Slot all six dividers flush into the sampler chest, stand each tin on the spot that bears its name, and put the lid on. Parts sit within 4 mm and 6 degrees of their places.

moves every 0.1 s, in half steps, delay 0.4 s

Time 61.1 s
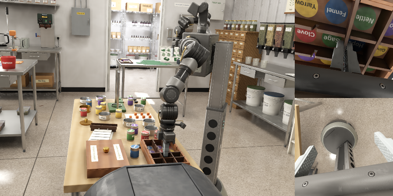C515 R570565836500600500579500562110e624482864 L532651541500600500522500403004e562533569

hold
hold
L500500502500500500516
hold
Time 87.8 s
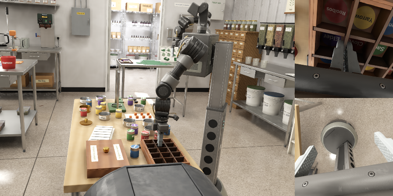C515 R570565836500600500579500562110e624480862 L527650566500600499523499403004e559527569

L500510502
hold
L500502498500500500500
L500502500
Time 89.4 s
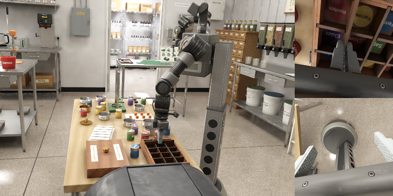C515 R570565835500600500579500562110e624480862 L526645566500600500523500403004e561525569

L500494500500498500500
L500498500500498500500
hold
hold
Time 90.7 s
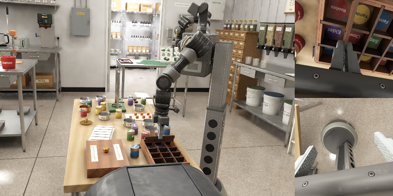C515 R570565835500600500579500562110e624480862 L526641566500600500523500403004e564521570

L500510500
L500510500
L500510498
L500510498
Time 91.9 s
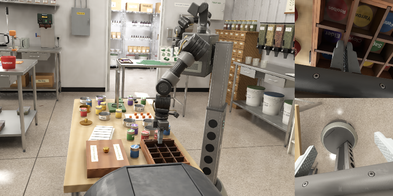C515 R570565836500600500579500562110e624480862 L526646566499600500523500403004e561524569

L500502500
L500504500
L500508498
L500512498
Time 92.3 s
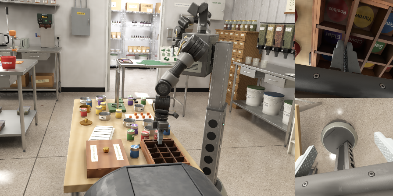C515 R570565835500600500579500562110e624480862 L526647566500600500523500403004e560525569

L500512500
L500512500
L500512500
L500510500
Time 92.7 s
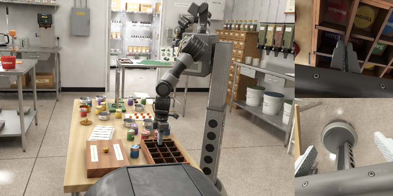C515 R570565836500600500579500562110e624480862 L526648566500600500523500403004e559525569

L500500500
hold
hold
hold
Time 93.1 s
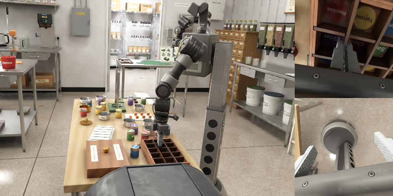C515 R570565836500600500579500562110e624480862 L526650566500600500523500403004e558527569

hold
hold
L500500500500500500516
hold
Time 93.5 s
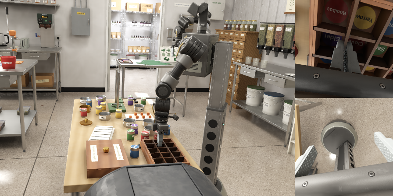C515 R570565835500600500579500562110e624480862 L526650566500600500523500403004e558526569

hold
hold
hold
hold
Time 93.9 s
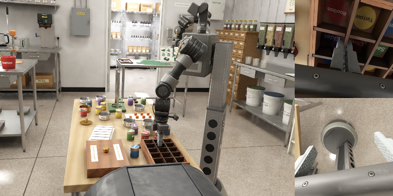C515 R570565835500600500579500562110e624480862 L526650566500600500523500403005e558526569

L500490500
L500474500
L498452496500500500540
L489430493
L474426483500504500500
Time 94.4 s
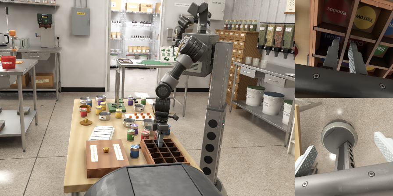C515 R570565835500600500579500562110e624480862 L526650566500600500523500403020e558526569

L451438466500512500500
L436460456500522500500
L432480454500530498500
L432494454500534498500
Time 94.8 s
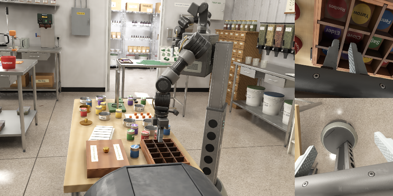C515 R570565835500600500579500562110e624480862 L525641565500600500523500403024e562521570

L432502454500534500500
L436514454500532500500
L438528455500524500500
L445540462500516500500
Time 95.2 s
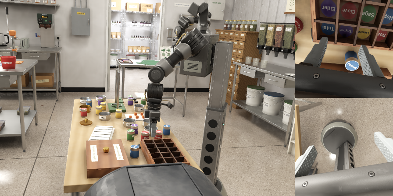C515 R570565836500600500579500562110e625480862 L514631557500600500509500400060e557518570

L467542478
L485534490498502502500
L498516498
hold
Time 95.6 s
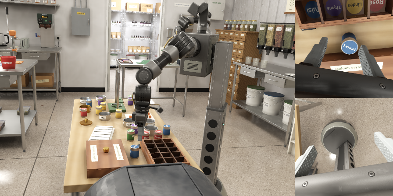C515 R570565836500600500579500562110e625480862 L501634548500600501487501401060e542524572

hold
L500500500
hold
L500504498
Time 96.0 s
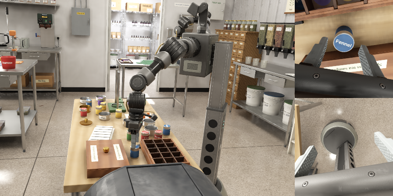C515 R570565835500600500579500562110e624480862 L496641545500600500484500401060e535530574

L502506500
L502510500
L500512502
L498512500
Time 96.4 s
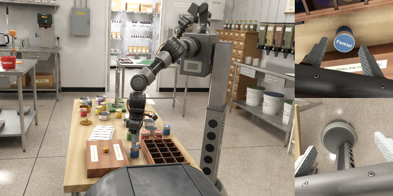C515 R570565835500600500579500562110e624480862 L496641545500600500484500401060e535530574

L500512500
L500512500
L502510500
L502510500
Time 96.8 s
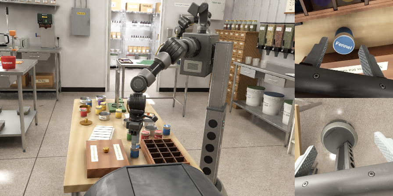C515 R570565835500600500579500562110e624480862 L496643545500600500484500401060e534531574

L500510500
L500508500
hold
L500500500
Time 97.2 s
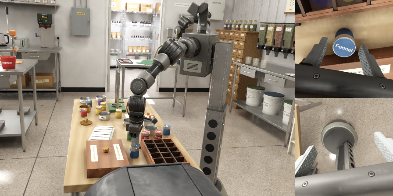C515 R570565835500600500579500562110e624480862 L496645545500600500484500401060e533532575

L500498500500500500475
hold
L500500500
hold
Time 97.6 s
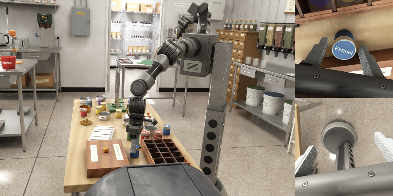C515 R570565835500600500579500562110e624480862 L496647545500600500484500401060e532533575

hold
hold
L500500500500500500492
hold
hold
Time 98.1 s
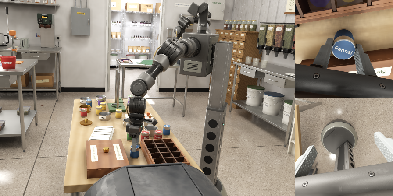C515 R570565835500600500579500562110e624480862 L496647545500600500484500401040e532533575

L500478500
L500452500
L504422500
L517406504e555454487
L549416506500504500500e579452484
L580438510500512500500e587448487
L602466512502524500500e588448493
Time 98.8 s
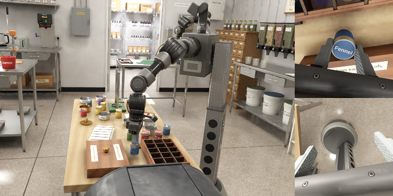C515 R570565835500600500579500562110e624480862 L496638545500600500484500401040e537528573

L612484512502532498500
L615496514502536500500
L611502515500536500500
L607514515500530500500
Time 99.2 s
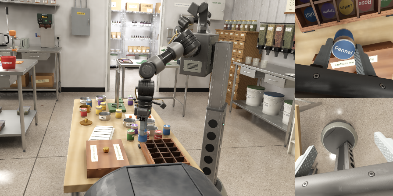C515 R570565836500600500579500562110e624480862 L507625546500600499478499402040e549520571

L596526512500522500500
L570538510500512500500
L539540503
L514526500
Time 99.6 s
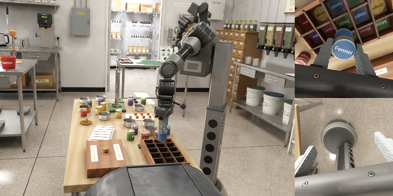C515 R570565835500600500579500562110e624480862 L533625549500600500452500412040e570509572

L502510500
hold
hold
hold
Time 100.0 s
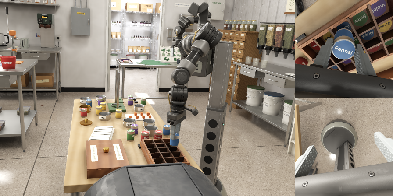C515 R570565835500600500579500562110e624480862 L543632550500600500448500415040e574511572

hold
L502508498502502500500
L502518498
L500528498
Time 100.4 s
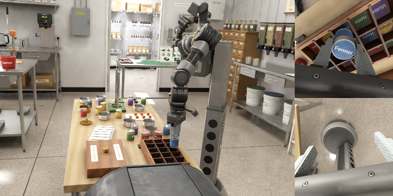C515 R570565836500600500579500562110e624480862 L543632550500600500448499415040e574512572

L500536500
L500538500
L502538500
L500530500
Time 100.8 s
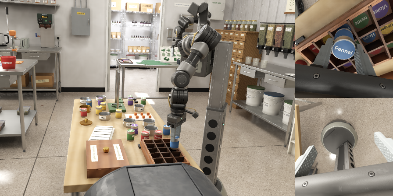C515 R570565835500600500579500562110e624480862 L544635550500600501447500415040e573513571

L500522500e500518498
L500510500e504510500
hold
hold
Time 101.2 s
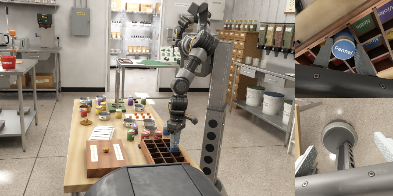C515 R570565835500600500579500562110e624480862 L544643550500600501447500415040e571519570

L500500500
hold
L500500500500500500516
hold
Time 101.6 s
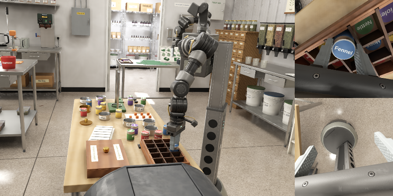C515 R570565835500600500579500562110e625480862 L544645550500600500447500415040e571522570

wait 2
L500490500
L500470500
L496452513500500500504
L486440536
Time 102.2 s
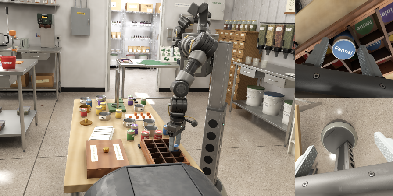C515 R570565835500600500579500562110e625480862 L544645550500600500447500415056e571522570

L477446561
L468464583
L463484593
L462494597
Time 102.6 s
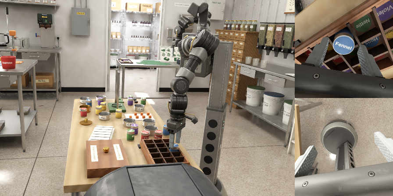C515 R570565835500600500579500562110e625480862 L543639551500600500447500415059e572517571

L462502597
L462506597e461522493
L463516595e451532492
L464530587500500500500e435542494
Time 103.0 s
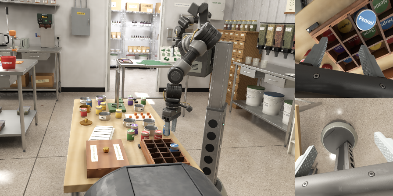C515 R570565836500600500579500562110e625480862 L538631566500600500447500415060e573511572

L474540568e435544496
L485542540
L494532517
hold
